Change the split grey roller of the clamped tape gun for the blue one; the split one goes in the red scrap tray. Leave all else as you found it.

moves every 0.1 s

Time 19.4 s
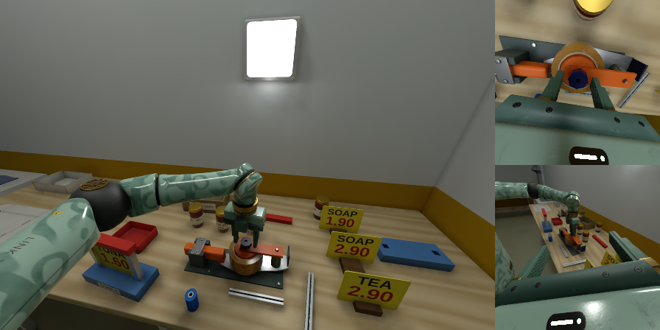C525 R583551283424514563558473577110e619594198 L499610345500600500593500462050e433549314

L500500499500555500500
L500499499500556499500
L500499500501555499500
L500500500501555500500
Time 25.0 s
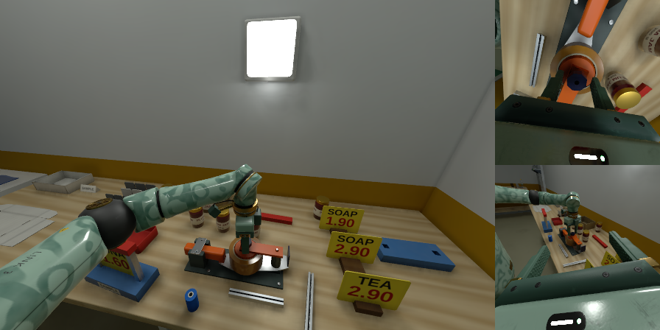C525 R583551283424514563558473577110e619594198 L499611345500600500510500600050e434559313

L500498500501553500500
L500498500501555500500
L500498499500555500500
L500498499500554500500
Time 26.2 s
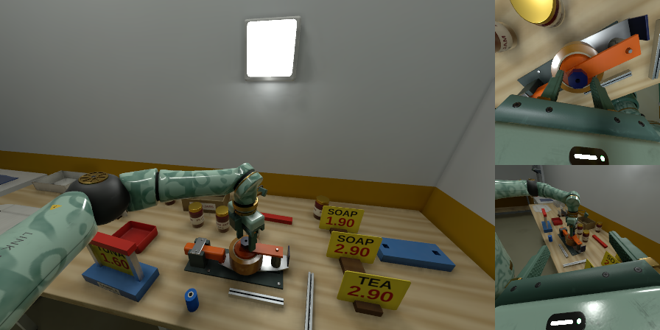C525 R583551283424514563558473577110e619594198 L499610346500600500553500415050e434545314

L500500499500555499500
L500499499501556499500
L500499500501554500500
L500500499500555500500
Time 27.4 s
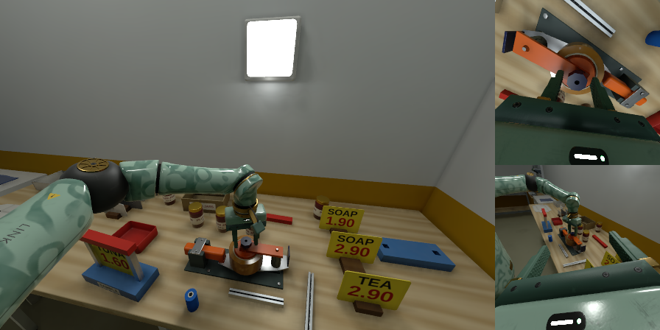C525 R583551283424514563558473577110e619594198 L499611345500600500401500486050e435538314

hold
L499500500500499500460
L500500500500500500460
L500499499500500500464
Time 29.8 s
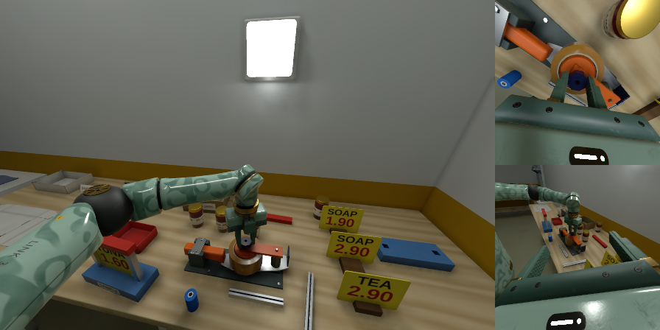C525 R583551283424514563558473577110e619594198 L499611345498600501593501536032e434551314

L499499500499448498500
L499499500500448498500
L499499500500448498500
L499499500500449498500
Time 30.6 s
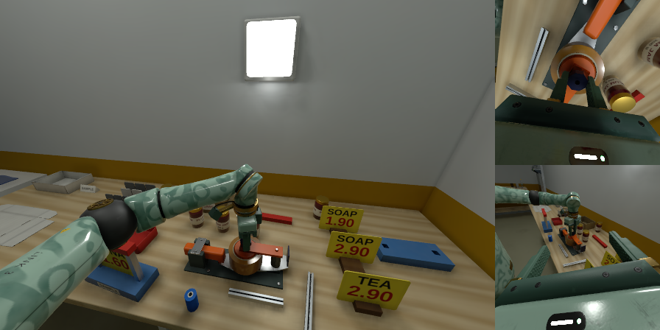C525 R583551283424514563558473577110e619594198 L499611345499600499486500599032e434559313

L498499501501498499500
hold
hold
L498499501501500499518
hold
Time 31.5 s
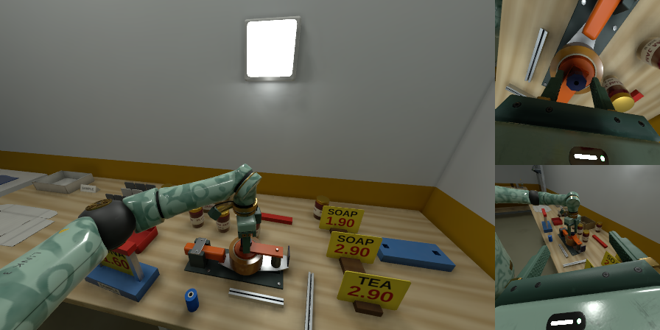C525 R583551283424514563558473577110e619594198 L499610345500600500493500600050e433559313

L500499500500544500500e500494501
L500498500501552500500
L500498499501555500500
L500498499500555500500
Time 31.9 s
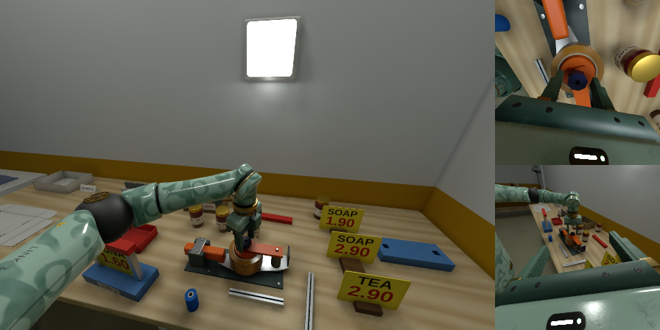C525 R583551283424514563558473577110e619594198 L499610345500600500566500575050e433555314

L500498500500555500500
L500498499501554500500
L500498499501555500500
L500498500501555500500
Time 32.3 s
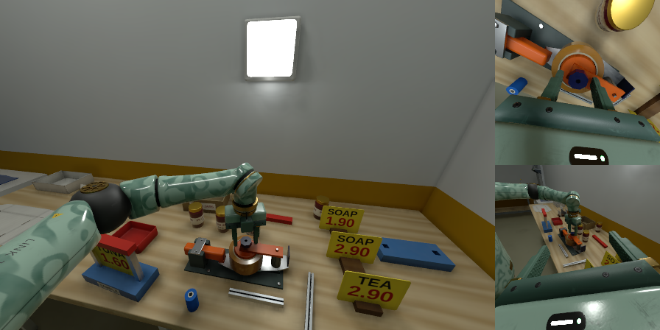C525 R583551283424514563558473577110e619594198 L499609345500600500600500502050e433550314

L500499500500554500500
L500500499500555500500
L500500499500555500500
L500499499500555500500
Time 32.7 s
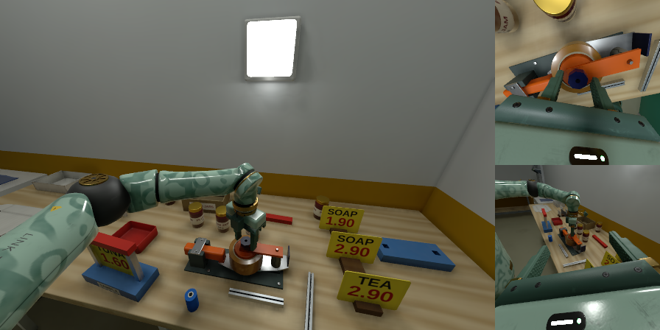C525 R583551283424514563558473577110e619594198 L499610345499600500569500428050e434546314

L500499500501556499500
L500500499501555499500
L499500499501555500500
L500499499500555500500
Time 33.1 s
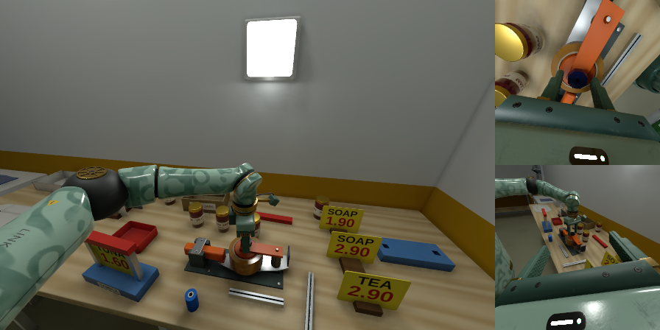C525 R583551283424514563558473577110e619594198 L499610345500600500493500400050e434542314

L500499499500555500500
L500499500501554500500
L500500500501554500500
L500501500500555500500
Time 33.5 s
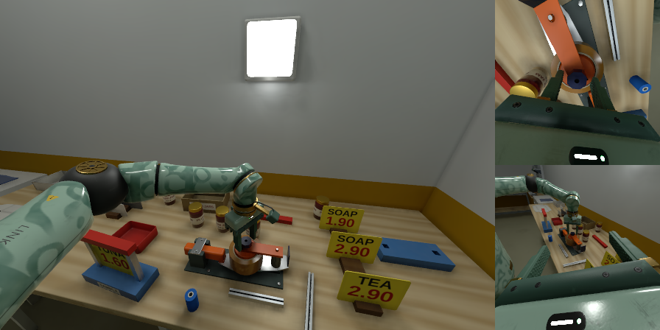C525 R583551283424514563558473577110e619594198 L499610346500600500422500438050e435539314

L500501500500552500500
L500501499500540500500
L500501499501525500500
L500501499500512500500
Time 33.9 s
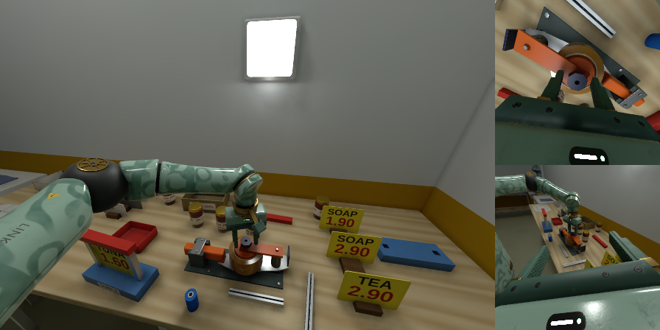C525 R583551283424514563558473577110e619594198 L499610345500600500401500485050e435538314

L499500500
hold
L500499500500499500460
L500499500500500500460
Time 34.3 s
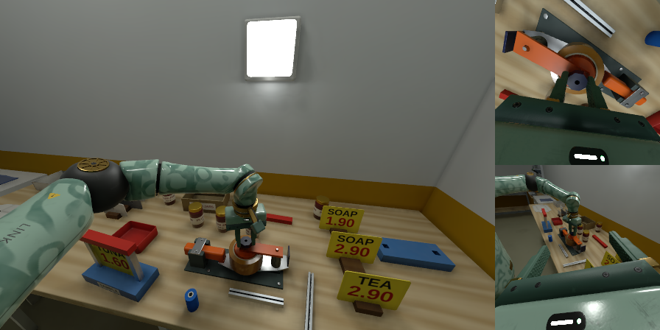C525 R583551283424514563558473577110e619594198 L499610345500600500401500486033e436538314

L500500500500500500467
hold
L499500499500496500500
L499500500500478500500e497506500
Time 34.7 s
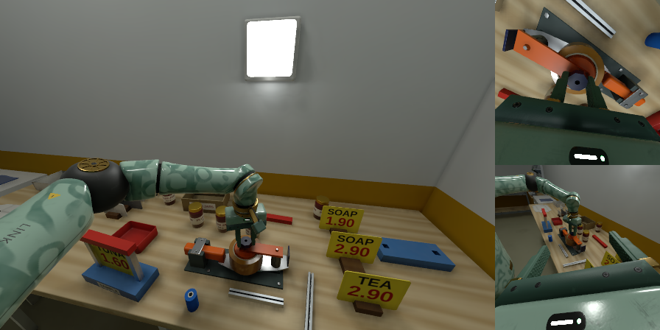C525 R583551283424514563558473577110e619594198 L499610345500600500402500480032e436538314

L499500500500459500500
L499499500500449500500
L499499500499448500500
L499499500499448500500
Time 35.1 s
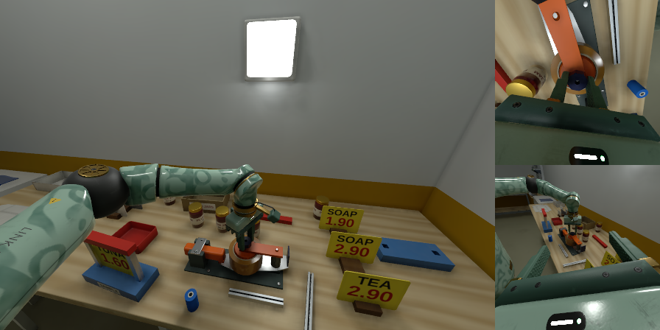C525 R583551283424514563558473577110e619594198 L499611346500600500441500419032e435541314

L499499500499448500500
L499499500499447500500
L499499499499448500500
L499499499499448500500
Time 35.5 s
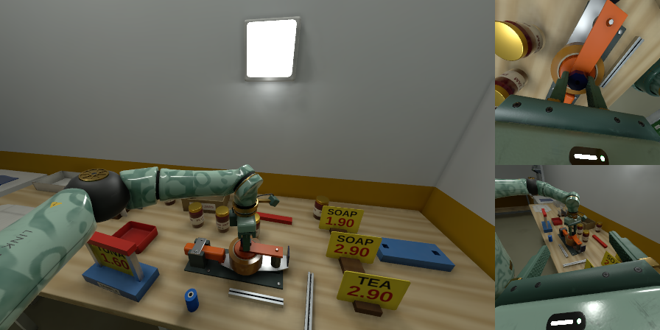C525 R583551283424514563558473577110e619594198 L499611346500600501516501401032e434543314

L498499499499448500500
L498499499499447499500
L498499499498448499500
L499499499498448499500e498512500
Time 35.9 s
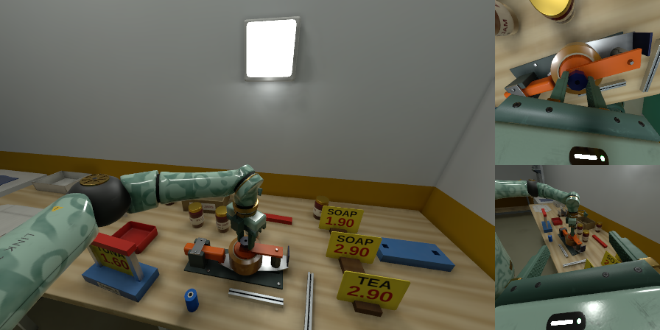C525 R583551283424514563558473577110e619594198 L499611346499600501581501442032e434546314

L499499499499448499500
L499499499499448499500
L499499499499448498500
L499499500499449498500
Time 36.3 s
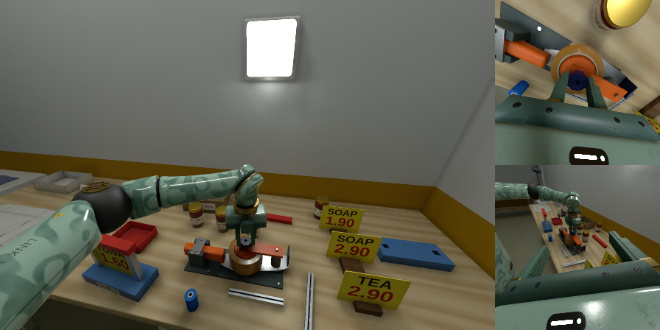C525 R583551283424514563558473577110e619594198 L499610345498600501599501517032e434550314

L499499500499448498500
L499499500499448498500
L499499500500448498500
L499499500500448498500
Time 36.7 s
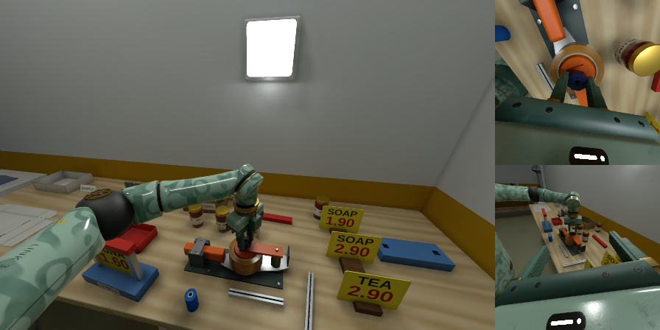C525 R583551283424514563558473577110e619594198 L499610345498600500558501582032e434554314

L499499500500448498500
L499499500500448498500
L499499501500452498500
L499499501500470499500
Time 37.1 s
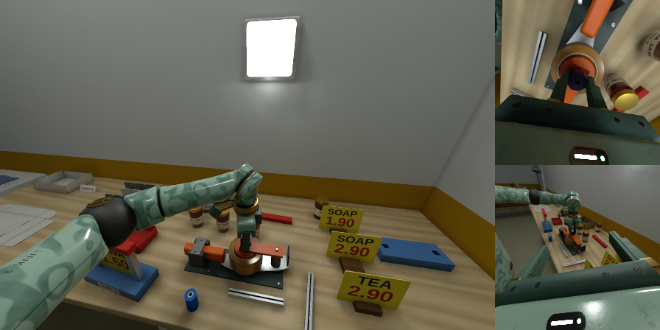C525 R583551283424514563558473577110e619594198 L499610345499600499490500599032e434558314

L499499501501489499500
hold
hold
L498499501501501499518
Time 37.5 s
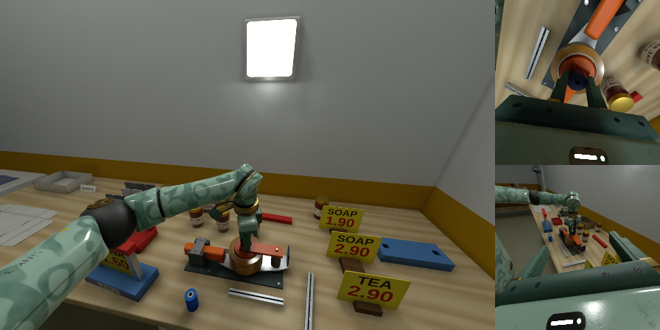C525 R583551283424514563558473577110e619594198 L499610345499600500485500599033e434559313

hold
hold
hold
L501499499500504500500e501503499
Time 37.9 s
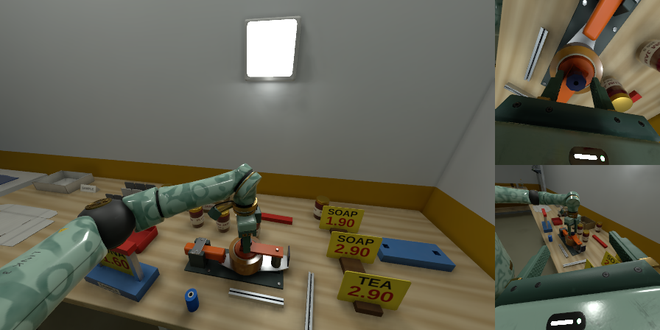C525 R583551283424514563558473577110e619594198 L499610346500600500486500599050e433559313

L501499499500521500500
L500499499500540500500
L500499500501549500500
L500498500501549500500
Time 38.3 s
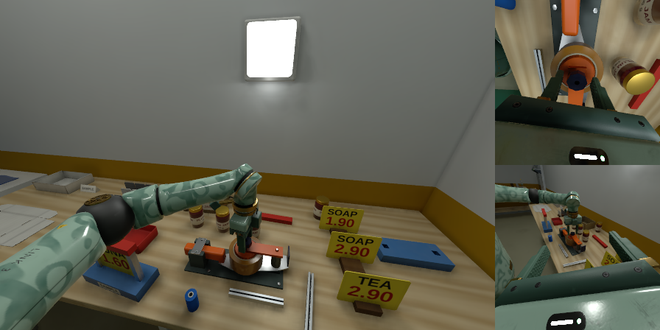C525 R583551283424514563558473577110e619594198 L499610346500600500543500590050e433557314

L500498499500550500500
L500498499500550500500
L500498500501550500500
L500498500501550500500
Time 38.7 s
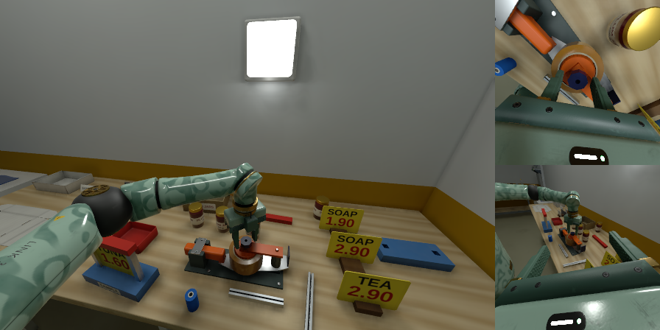C525 R583551283424514563558473577110e619594198 L499610346500600500594500535050e433552314

L500499499500550500500
L500499499500550500500
L500499500501550500500
L500500500501550500500
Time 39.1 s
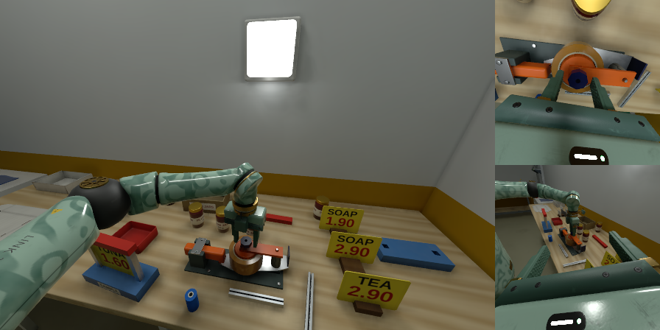C525 R583551283424514563558473577110e619594198 L499610346500600500592500461050e434547314

L500499499500550500500
L499499499500550500500
L500499500500549499500
L500500499500550500500
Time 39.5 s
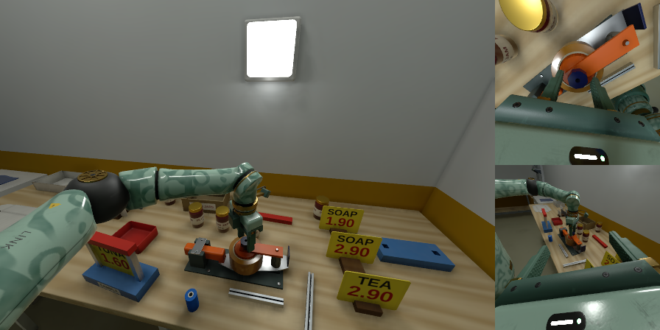C525 R583551283424514563558473577110e619594198 L499609346500600500541500409050e434544314

L500500499501550500500
L500500500501550500500
L500500500500550500500
L500500499500548500500
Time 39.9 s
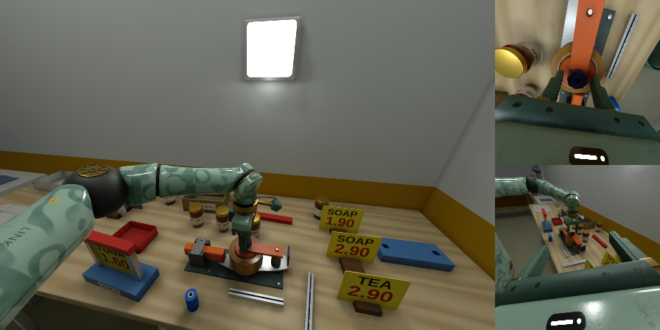C525 R583551283424514563558473577110e619594198 L499610346500600500467500406050e435541314

L500501499500537499500
L499502500500523500500
L500501500500511500500
hold
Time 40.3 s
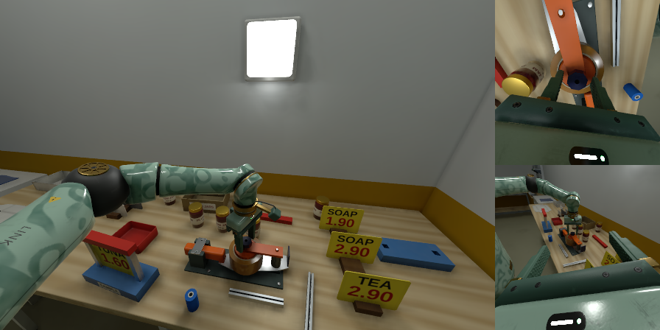C525 R583551283424514563558473577110e619594198 L499610346500600500440500420050e435540314

L500500499
L499500500500500500460
L499500500500500500460
L500499500500500500461
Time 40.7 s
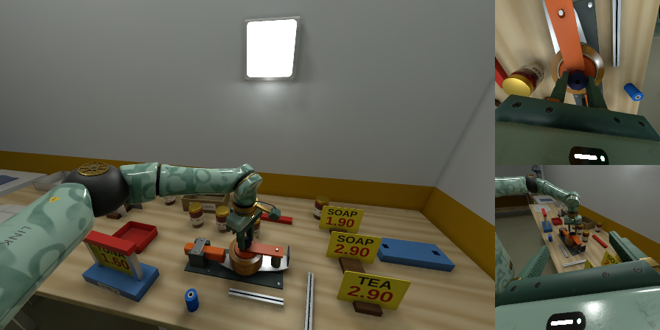C525 R583551283424514563558473577110e619594198 L499610346500600500440500420032e435540314

hold
L500499499500496500500e498504500
L500499499500479500500
L500499499500460500500
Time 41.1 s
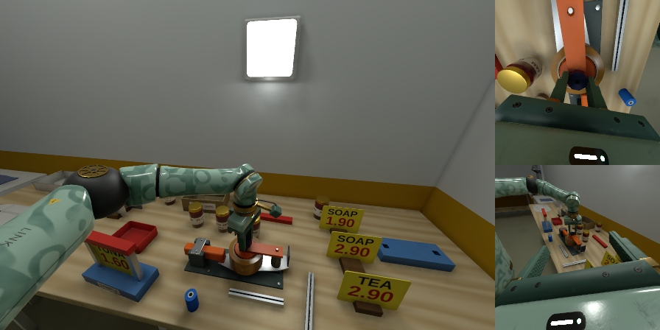C525 R583551283424514563558473577110e619594198 L499610346500600500459500409032e435541314

L499499499500451500500
L499498499499449500500
L499498499499449500500
L500498499499449500500
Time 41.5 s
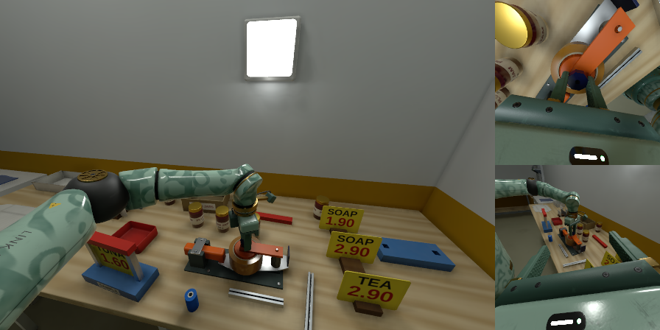C525 R583551283424514563558473577110e619594198 L499610345500600501534501406032e434544314

L499498500499449500500
L499497500499449500500
L499497500499450499500
L499497500499450499500
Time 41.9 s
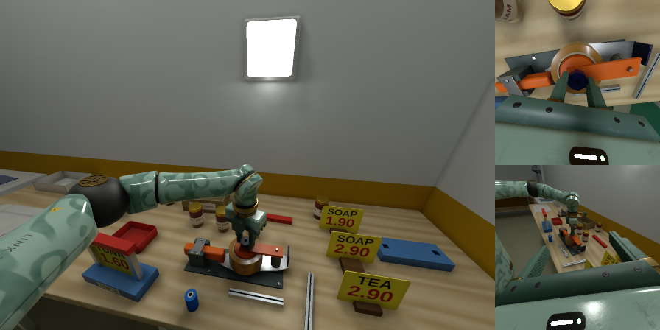C525 R583551283424514563558473577110e619594198 L499610345499600501589501455032e433546314

L499497500499448499500
L499496500499449499500e500511500
L499496500499449499500
L499498500499453499500
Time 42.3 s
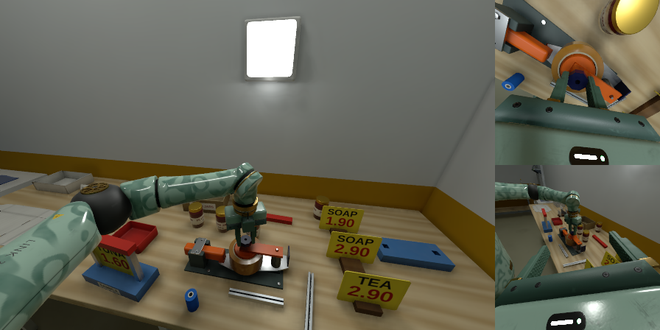C525 R583551283424514563558473577110e619594198 L500609345500600500596500529032e433551314

L499500500499470500500
L499500500500490500500
hold
hold
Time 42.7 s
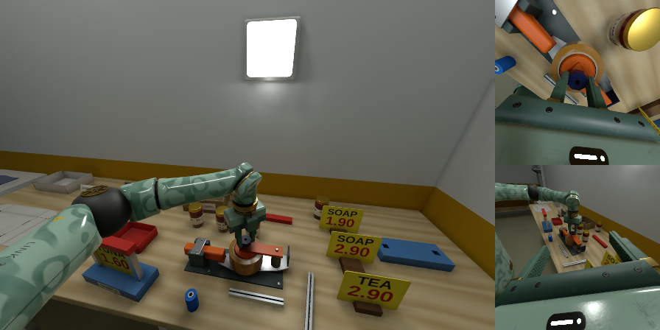C525 R583551283424514563558473577110e619594198 L499609345500600500589500546032e433552314

R491495508498499498460 L497489501
R481490518496498496460 L492479502500502500500
R471489527495496495460 L478476506500506500500
R466491532495496495484 L466478509500509500500
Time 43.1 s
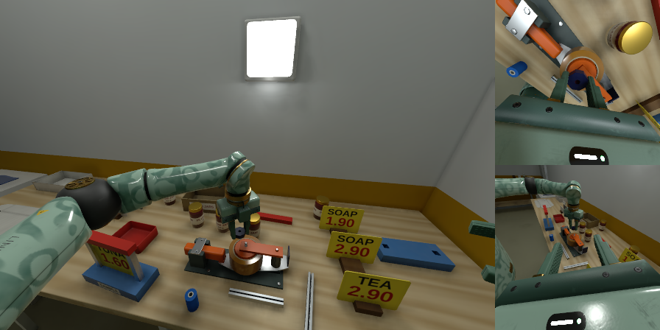C525 R573547292422522558553475581054e627585205 L493601348500600500591500540032e429547314

R469496530495497495500 L462485510500509500500
R473500525495497495500 L464491509500509500500
R476502523496498496500e510467529 L466495510500508501500
R477504524496498496500e500491541 L464498511500508501500
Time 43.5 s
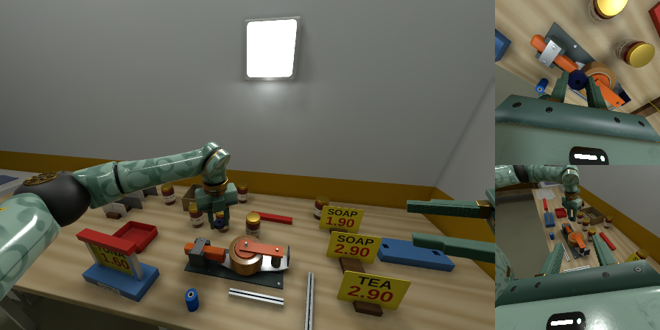C525 R561548303421532552547477585054e635567218 L477598352500600500596500528032e418543311

R475506526496498496500e493505549 L462501511500509500500
R471508528495497496500e488507553 L460503512500509500500
R467511530494496495500 L456508513500510500500
R464516532494496494500 L452513514501511500500
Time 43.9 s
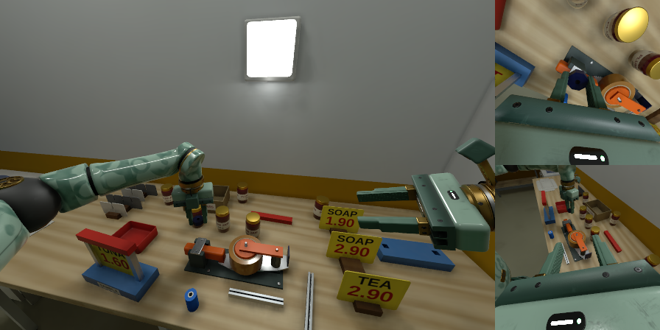C525 R548552316421541545540481590054e630569240 L459600358500600500599500513032e407543307

R463520533493496493500 L452519514501512501500
R465524532493495493500 L454524513500512501500
R467528530494495493500 L458531512500512500500
R469532527494496494500 L464535511501511500500
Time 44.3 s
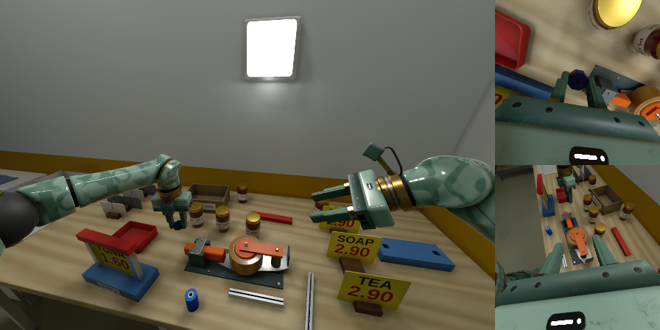C525 R533563329423553534532487594054e619569260 L439613363500600499600500495032e400547303

R470536525493496494500 L470539509501511500500
R473539522493495493500 L478538506501510500500
R477543519494495493500 L487532504501507501500
R480546516494496494500 L493524502501504501500
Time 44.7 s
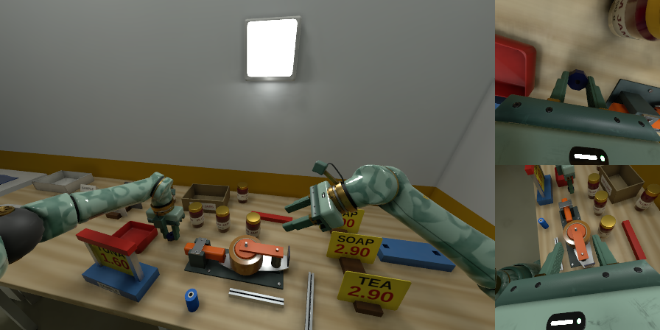C525 R522581338426563522524494597054e608570272 L431628366500600500598500483032e399555302

R483547513494496494500 L498518500
R486544509495496494500 L500514499
R491536505496497495500 L500507500
R495524502497498497500
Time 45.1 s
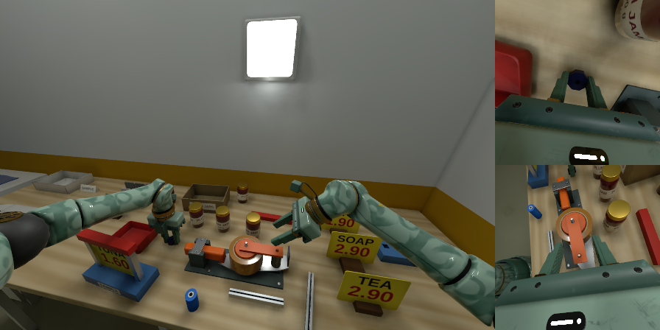C525 R517598342430570514518499598054e599573277 L431633366500600501598501482032e400558302

R498511501
hold
R500500500
hold
L500501499499500499518
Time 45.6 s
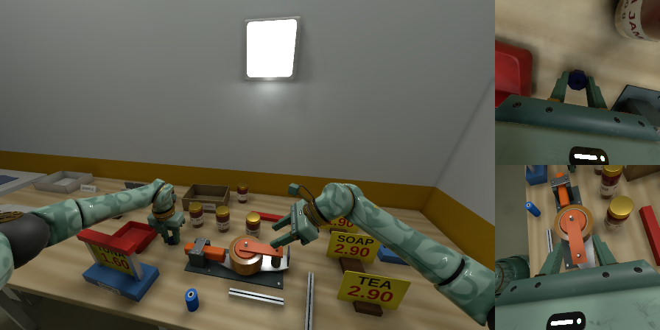C525 R517600342430570513518500598054e598574277 L431633366499600501598501482032e400558302

hold
L500501499500500500500
hold
R498502499500499500494 L500493499
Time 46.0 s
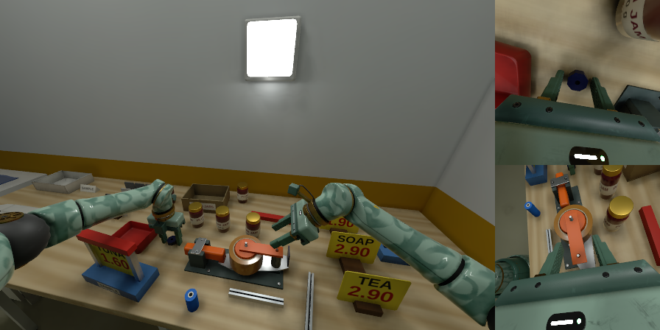C525 R517600342430570513518500598054e598574277 L431633366500600500598500482050e400558302

R492511498 L500481500
R488518496500499499500 L500473500
R489519496500499499500 L500471499
R493518498500499500500 L500477499
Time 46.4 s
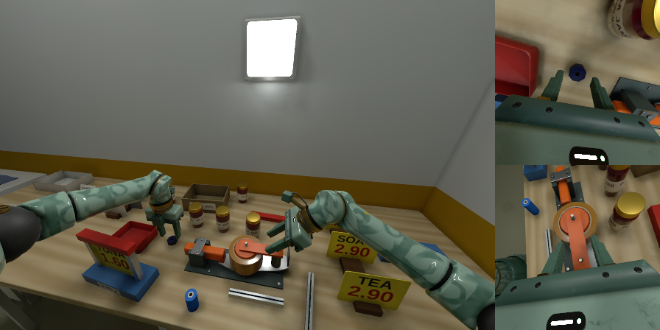C525 R513606341431571512516500599048e595577278 L431623366500600500598500482050e399553302

R498517499 L500488499
R500514499
hold
R500501499
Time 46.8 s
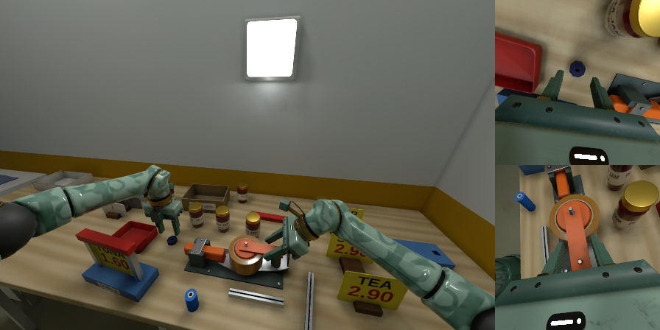C525 R512612341430571511516500599048e594580277 L431620366500600500598500482050e398552302

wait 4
R500499499
hold
hold
R500499499500500500460
R500499499500500500460
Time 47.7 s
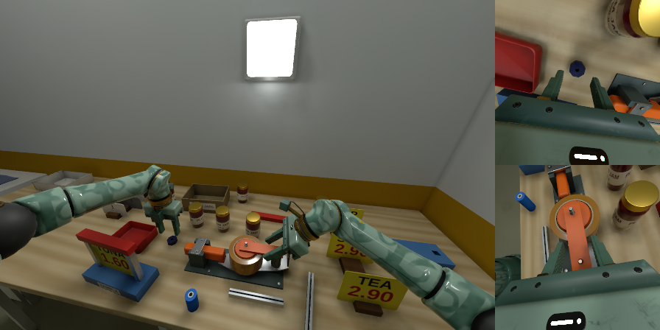C525 R512612341430571511516500599043e594580277 L431621366500600500598500482050e398552302

R500499500500500500460
R500499500500500500490
R500498499500500500490 L501498500500500500493
R500491499500500500490 L505490499502500500500
